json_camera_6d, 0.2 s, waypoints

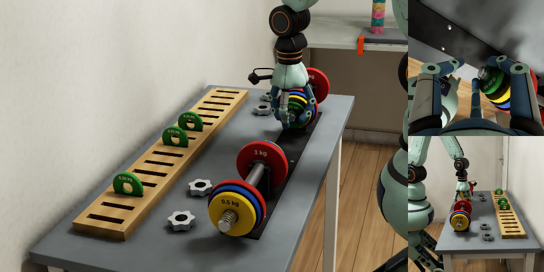R 214 -45 1382, 6 91 41, 37 -40 84, 50, tips 0 -33 147, 29 16 147, -29 16 146. Base. Camera 635, -6 -91 -42
{"arm": {"position": [0.214, -0.045, 1.382], "rotation": [-0.928, -0.103, 0.359, 0.368, -0.405, 0.837], "gripper": 0.050, "thumb": [0.000, -0.033, 0.147], "index": [0.029, 0.016, 0.147], "middle": [-0.029, 0.016, 0.146]}, "base": [0.000, 0.000, 0.000]}

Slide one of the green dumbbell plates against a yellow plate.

{"arm": {"position": [0.219, -0.051, 1.394], "rotation": [-0.928, -0.103, 0.358, 0.368, -0.406, 0.837], "gripper": 0.050, "thumb": [0.000, -0.033, 0.147], "index": [0.029, 0.017, 0.147], "middle": [-0.029, 0.016, 0.146]}, "base": [0.000, 0.000, 0.000]}
